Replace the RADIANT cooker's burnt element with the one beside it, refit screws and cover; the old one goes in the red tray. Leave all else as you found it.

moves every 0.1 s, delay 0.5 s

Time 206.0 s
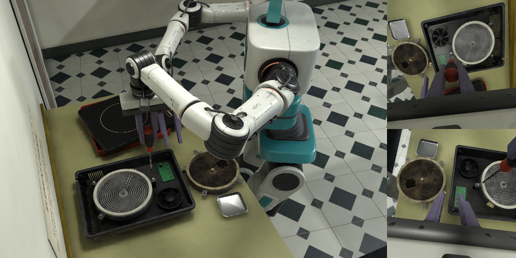C543 R486729480516587453405501469034e500662583 L468703458500600500404500473027e520648405

hold
R501504498 L501502499
R502510497500499501500 L502505498
R502519497 L502510496500499500500
R502523497 L503513496
R501521499 L502512498
R500514500 L501508499
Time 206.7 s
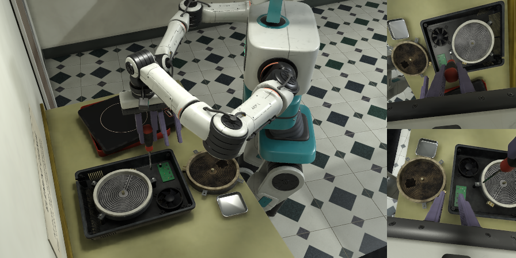C543 R486729480516587453405501469034e500662582 L468703458500600500404499473027e520648404

R500507500
L500500500
hold
hold
R500503500500499500500
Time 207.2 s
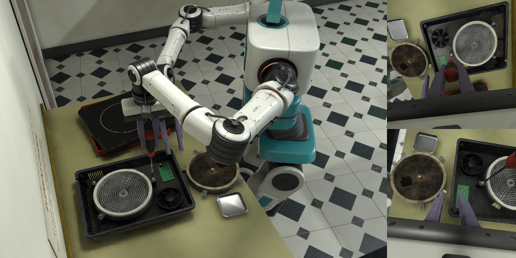C543 R487739479516587453405500468034e500667581 L469709456500600500404500472027e521651403

R500508500500499500497
R500513500 L500500500
R500516500
R500514500
R500510500
R500505500
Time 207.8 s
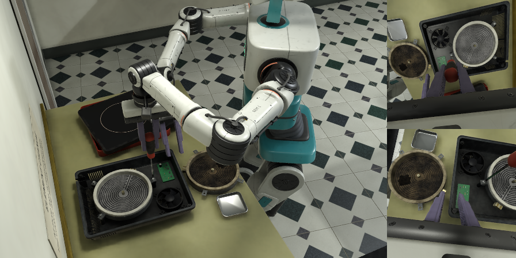C543 R487741479516587453406500467034e500669580 L469709456500600500404500472027e521651403

hold
hold
R500500500500500500493
hold
R500500500500500500493
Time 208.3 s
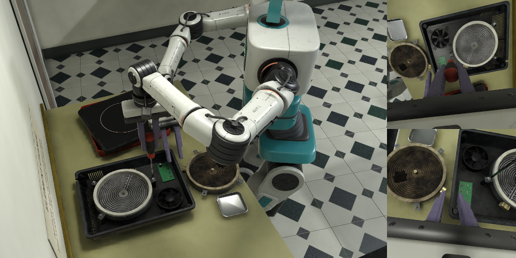C543 R487748479517587453406500467031e500673579 L469709456500600500404499472027e522651403

hold
R500500500500499500493
hold
R500500500500500500497
hold
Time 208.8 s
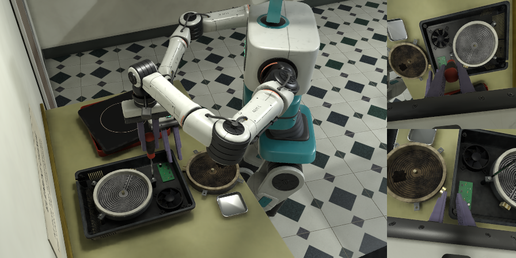C543 R487748479516587453406500467017e500673579 L469709456500600500404500472027e522651403

R501500501500500500497
hold
hold
hold
L500503501
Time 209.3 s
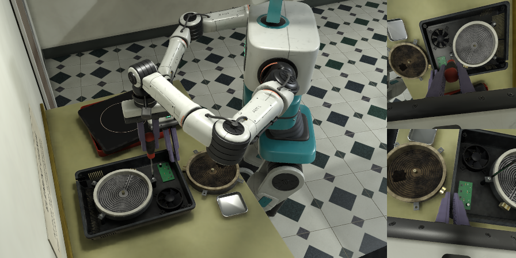C543 R487748479517587453406500467008e500673579 L469709456500600500404500472027e522651403

L500506501501500499500
L500508501
L500508500500503500500
L501506500500521500500
L500504500500541500500
L500504500500551500500
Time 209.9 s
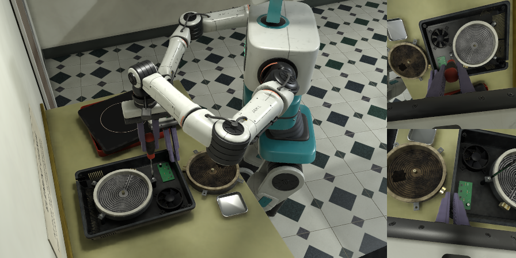C543 R487748479516587453406500467008e500673580 L469711457500600500404500472027e521651403

L500504500500552500500e501501499
L500504500501552500500e502499499
L500504500501553500500
L500504500500553500500
L500504500500552500500
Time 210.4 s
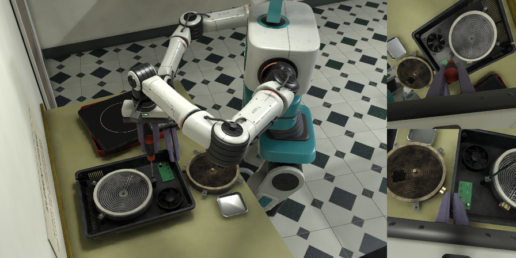C543 R487748479516587453406499467008e500673580 L469712457500600500403500523027e521652403

L500504499501552500500
L500504499501553500500
L500504500500553500500e501501499
L500504500500552500500e500500500
L500504500500552500500e501502499
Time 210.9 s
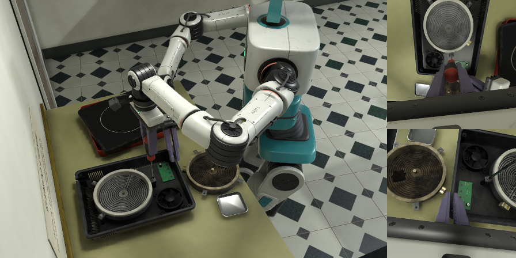C543 R487748479516587453406499467008e500673580 L469712457500600499465501594027e521653403

L500504500500552500500e501502499
L500504500500553500500e501502499
L500504500500553500500e501502499
L500504500501552500500e502501499
L500504500501552500500
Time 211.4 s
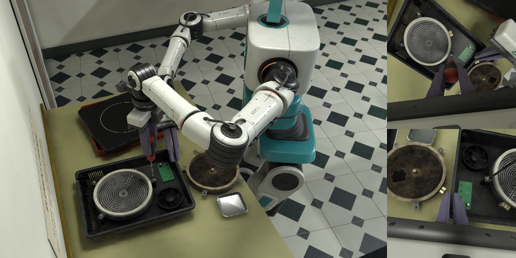C543 R487748479516587453406499467008e500673580 L469712457500600499559500581027e521653403

L500504500500552500500
L500504500500553500500
L499504500500553500500
L499504500501552500500
L500504500501552500500e502499499
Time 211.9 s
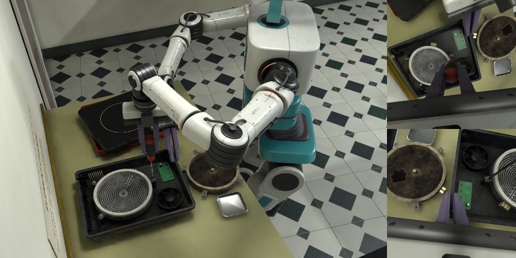C543 R487748479516587453406499467008e500673580 L469712456500600500600500495027e521654403

L500504500500552500500
L500504500500553500500
L500504500501553500500
L500504500501552500500
L500504500500549500500
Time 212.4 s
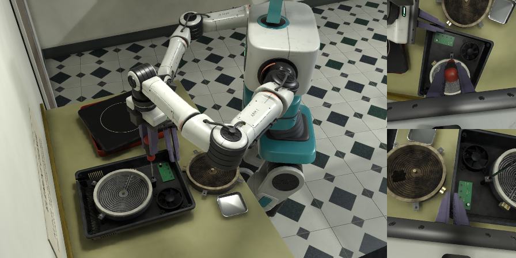C543 R487748479516587453406499467008e500673580 L469712456500600500551500414027e521654403

L500504501500531500500
hold
hold
hold
L500499500501494500500
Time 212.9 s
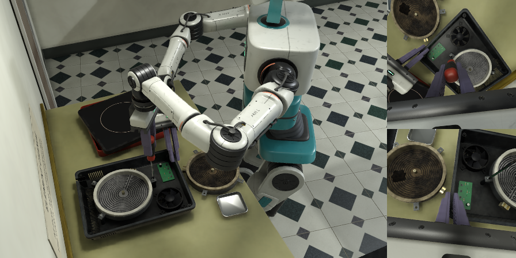C543 R487748479516587453406499467008e500673580 L469712457500600500458500409027e520656403

L500495500501485500500
L500495500501469501500e503494499
L500497500500454500500
L500499500500447500500
L500500500500445500500
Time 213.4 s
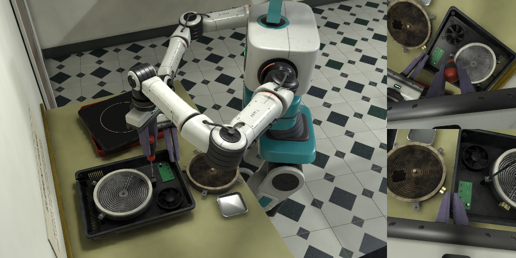C543 R487748479516587453406499467008e500673580 L469712457500600500453500411027e520656403

L500500500500445500500
L500499500500445500500
L500499500500445500500e501495500
L500500500500445500500
L500500500500445500500
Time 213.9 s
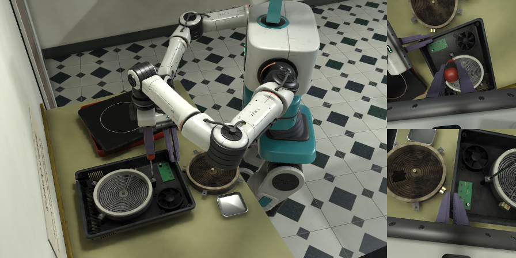C543 R487748479516587453406499467008e500673580 L469711457500600500534500406027e521654403

L500500500500445500500
L500499500500445500500
L501499500500445500500
R501500501500500499497 L501500500500445500500e502496499
L500500499500445500500
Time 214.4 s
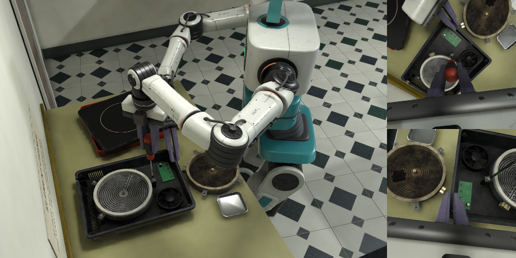C543 R487748479516587453406499467008e500673580 L469711456500600500598500482027e521653403

L500499500500445501500
R500500500500500500497 L500500500500445500500
R500500500500500500504 L500500500500445500500
L501500500500445500500e500497501
L501500500500445500500
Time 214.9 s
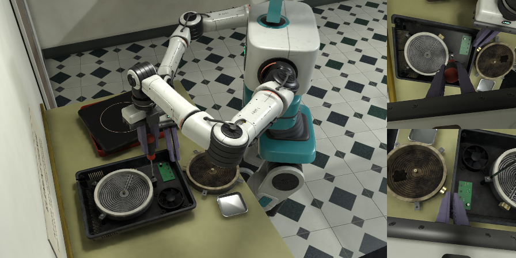C543 R487748479517587453406500466008e500672580 L469711456500600500565500576027e521653403

L500499501500445500500
L500500500500445500500
L500502500500449500500e500496501
L500505500500468500500
L500506500500490500500
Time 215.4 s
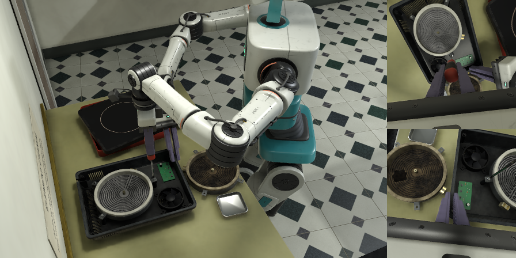C543 R487748479516587453406500466008e500673580 L469711456500600500466500594027e521652403

L500506500500505500500
L500506500500515500500
L500506500500532499500
L500506499500547499500
L500507499500554500500
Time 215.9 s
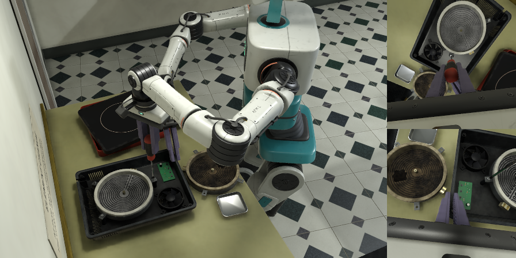C543 R487748479516587453406499466008e500673580 L469712456500600500414500550027e521651403

L500507499500556500500
L500506499500557500500e501502499
L500506498500557500500e502499499
L500507498500556500500
L499507498499556500500
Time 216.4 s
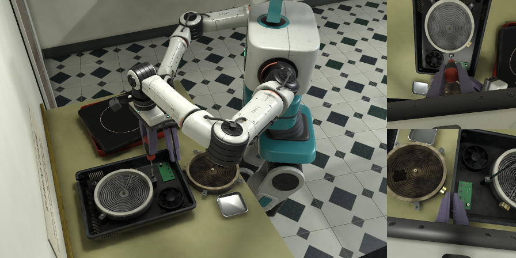C543 R487748479516587453406499466008e500673580 L469712457500600500461500592027e521652403

L499507498499556500500
L499507498499556501500
L499507498499556501500
R500500500500499499504 L500505499499557500500e500500500
L501503499499556500500e500500500
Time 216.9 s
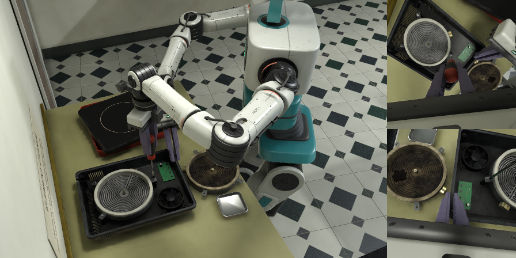C543 R487748479516587453406499466008e500673580 L469712457501600501561499579027e521653403

L501503499499556500500
L501503499499556499500
L500504499499556499500e499499501
L501503499499556499500
L501503499499557499500
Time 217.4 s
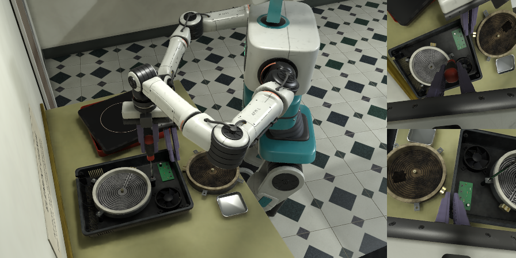C543 R487748479516587453405500468009e500673580 L469713457499600501599501487027e521654402

L502503499499557499500
L502503499499556499500
L502503499499556499500e498501501
L502503499499552499500
L502503499499533499500
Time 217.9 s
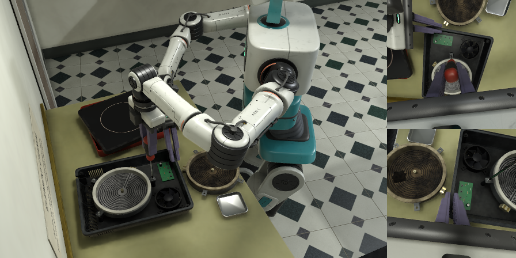C543 R487748479516587453405500468009e500673580 L469713457499600501538501408027e521655402

hold
L501503499499503498500
hold
hold
L502499499499494498500
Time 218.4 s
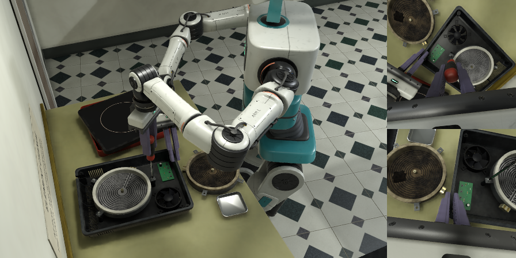C543 R487748479516587453405500468009e500673580 L469713457498600501452500412027e521656402

L502495499499485498500
L501494499499469498500
L500497499499454499500e499495501
L499499500500447500500
L500499500500445500500
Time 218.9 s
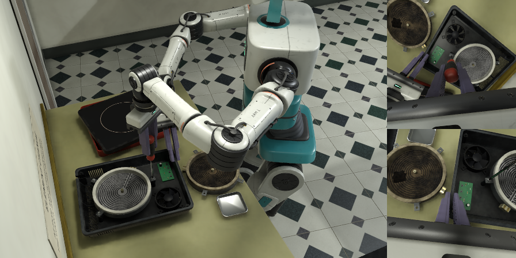C543 R487748479516587453405500468009e500672580 L469713457499600501453500412027e521656402

L500500500500445500500
L500500500500445501500e502498499
L500500500500445501500
L500499499501445500500
L500500499501445500500
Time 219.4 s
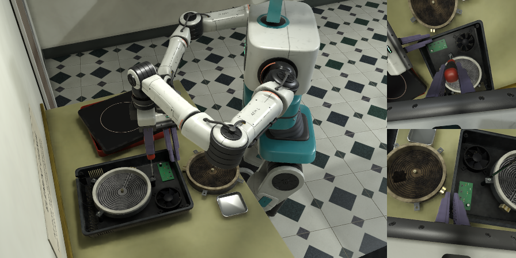C543 R487748479516587453405500468009e500673580 L469711457500600500534500406027e520654403

L500500499500445500500e501496500
L500500500500445500500
L500500500500445500500
L500500500500445500500
L500500500500445500500
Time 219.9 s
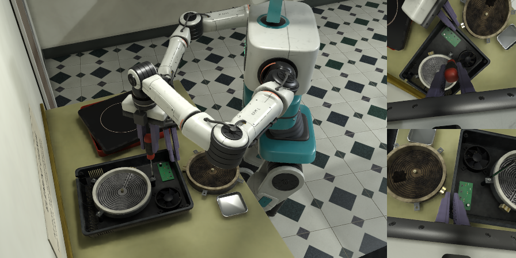C543 R487748479516587453405500468009e500673580 L469711456500600500598500482027e521654403

L500500500500445500500e501496500
L500500500500445500500
L500499500500445500500
L501500500500445500500
L500500500500445500500
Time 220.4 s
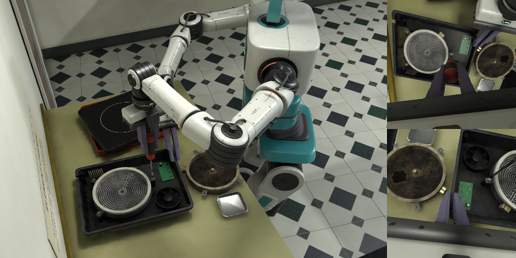C543 R487748479516587453405500468009e500672580 L469711456500600500565500576027e521653403

L500500500500445500500e501497500
L500500500500445500500
L500501500500449500500
L500505500500468500500
L500507500500490500500
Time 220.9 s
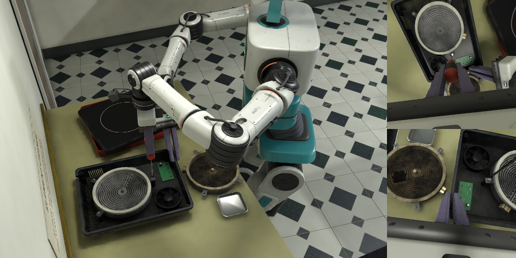C543 R487748479516587453405500468009e500673580 L469711456500600500467500594027e521652403

L500505500500505500500
L500505500500515499500
L500506499500531499500e500500500
L501506499500547500500e501499500
L501506499500555500500
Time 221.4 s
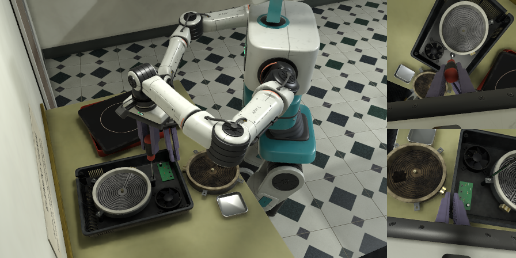C543 R487748479516587453405500468009e500673580 L469712457500600500414500551027e521652403

L500506499500556499500
L500506499500556499500
L500506499500557500500
L500506499500557500500e500501500
L500506499500556500500e500501500
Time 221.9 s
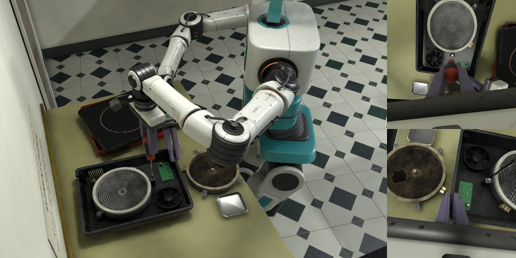C543 R487748479516587453405500468009e500673580 L469712457500600500462500592027e521652403

L500506499500556500500e500502500
L500506499500556499500e500502500
L500506500500556499500e500501500
L501506500500557499500
L502506500500557499500
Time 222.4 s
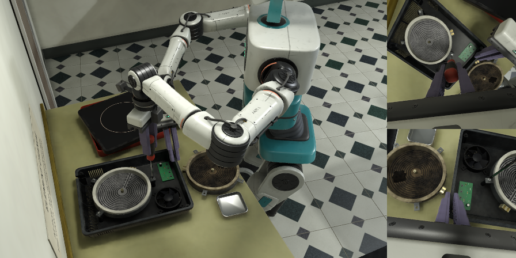C543 R487748479516587453405500468009e500673580 L469712456500600500561501579027e521653403

L502506500500556499500
L501506500500556498500
L501506500500556498500
L502506500500556498500e500500500
L502506500500557499500
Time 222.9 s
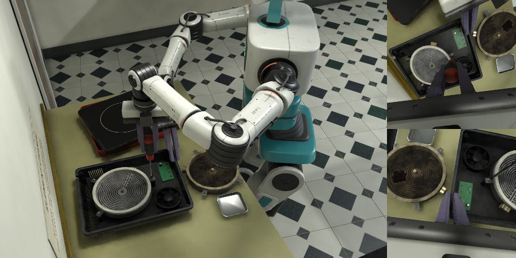C543 R487748479516587453405500468009e500673580 L469712457498600500599502487027e521653403

L502506500500557498500
L502506499499556498500
L503506499499556498500
L503506499499553498500e500499500
L503506499499533498500e499498501
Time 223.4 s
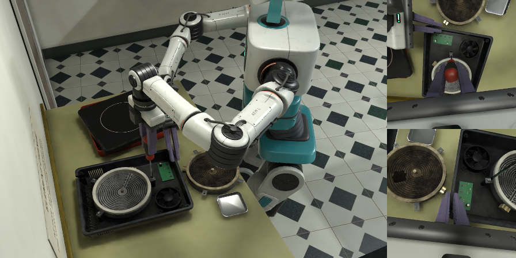C543 R487748479516587453405500468009e500673580 L469712457498600500539501408027e521654402

L503506498499512497500
L502506498499503497500
hold
L503505498
L503503498
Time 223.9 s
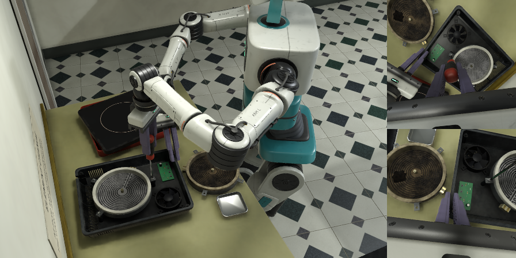C543 R487748479516587453405500468009e500673580 L469712457497600501452500412027e522654402

L503500498
L501497500
L501495500
L500495500
L500495500
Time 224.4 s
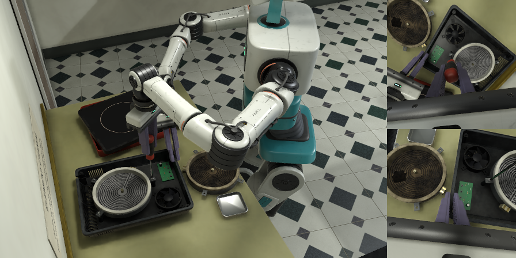C543 R487748479516587453405500468009e500673580 L469712457499600501450500413027e521655402

hold
hold
hold
L500500500500492500500
L500500500500484500500
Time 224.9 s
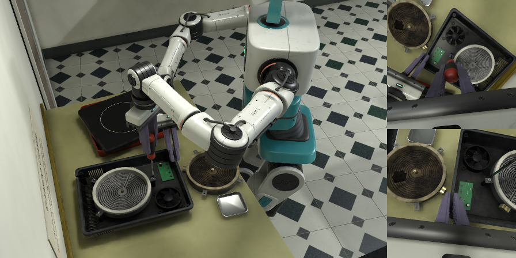C543 R487748479516587453405500468009e500673580 L469710457500600500450500413027e521654403

L500500500500480500500
L500500500500476500500
L500500500500470500500
L499500500500464500500
L499500500500461500500
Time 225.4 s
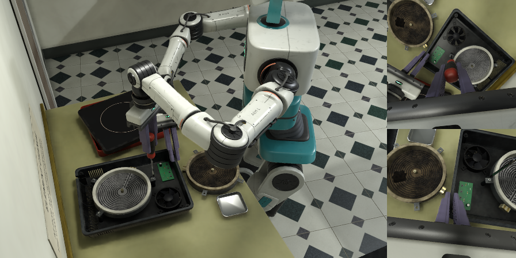C543 R487748479516587453405500468009e500673580 L469710457500600500461500408027e521654403

L500500500500461500500e501495500
L500500500500460500500
L500499500500460500500
L500500500500460500500
L500500500500460500500
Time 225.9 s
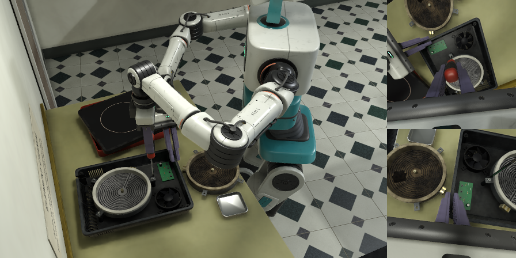C543 R487748479516587453405500468009e500673580 L469710457500600500520500402027e520654403

L500500500500460500500
L500500500500460500500
L500500500500461500500
L500499501500461500500e501495500
L500499501500460500500
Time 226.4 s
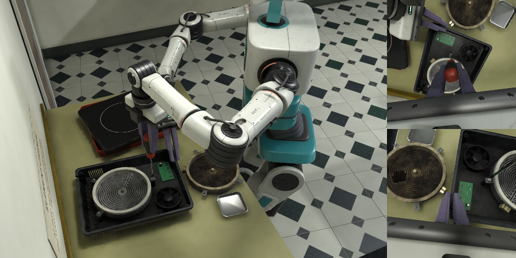C543 R487748479516587453405500468009e500673580 L469710457500600500582500442027e521653403

L500499500500460500500
L500500500500460500500
L500500500500460500500
L500500500500460500500
L500500500500460500500
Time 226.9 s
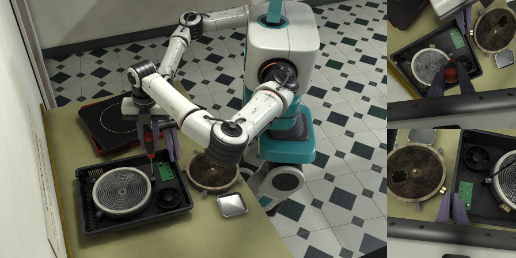C543 R487748479516587453405500468009e500673580 L469710457500600500599500514027e521652403

L500500500500460500500e501496500
L499500500500460500500
L499500501500460500500
L500500501500460500500
L500499500500460500500
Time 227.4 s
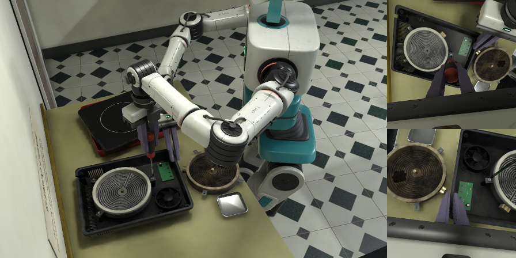C543 R487748479516587453405500468009e500673580 L469710457500600500562500579027e520652403

L500499500500460500500
L500500500500460500500e501497500
L500500500500460500500
L500499500500460500500
L500500500500461500500
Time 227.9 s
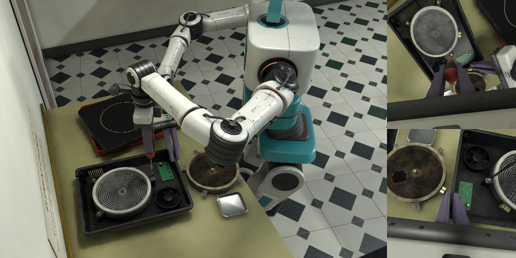C543 R487748479516587453405500468009e500673580 L469710457500600500490500599027e520651403

L500500500500461500500
L500500500500460500500e500496501
L500500500500460500500
L500499500500462500500
L500500500500467500500
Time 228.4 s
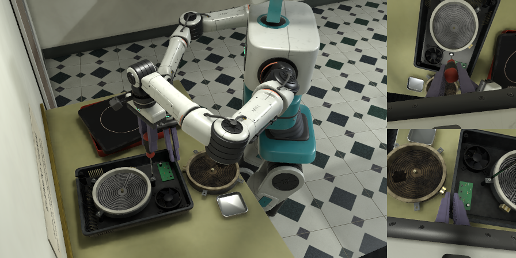C543 R487748479516587453405500468009e500673580 L469710457500600501424500565027e521651403

L499500500500473500500
L499500500500478500500
L500500501500482499500
L500500500500490499500
L500499500500497500500
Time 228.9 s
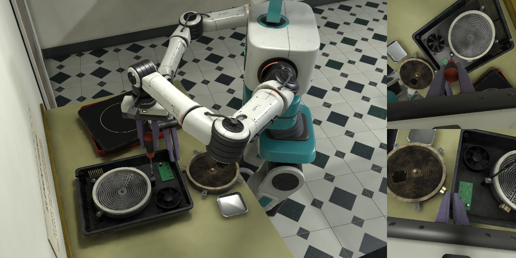C543 R487748479516587453405500468009e500673580 L469710457500600500400500500027e521650403

hold
hold
L499503499
L499507499
L499509499
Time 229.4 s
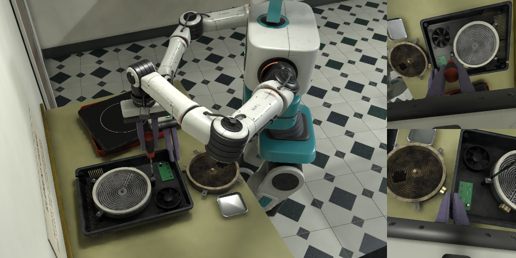C543 R487748479516587453405500468009e500672580 L469710458500600500404500473027e521650403

L500508500500503500500
L500505500500521500500e501498500
L500504500500541500500
L500504500500550500500
L500504499500551500500
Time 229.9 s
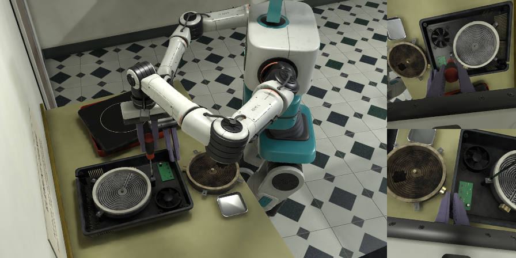C543 R487748479516587453405500468009e500672580 L468712457500600500404500473027e521650403

L500504499500551500500
L500504499500552500500
L500504499500552501500e502499499
L500504499500551501500
L500504499500551500500
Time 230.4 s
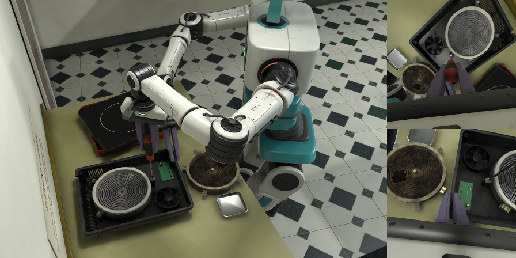C543 R487748479516587453405500468009e500673580 L469713457500600500409500542027e520651403

L500504499500552500500
L500504499500552500500
L500504499500551500500
L499504499500551500500e500500500
L499504499500552500500e500500500
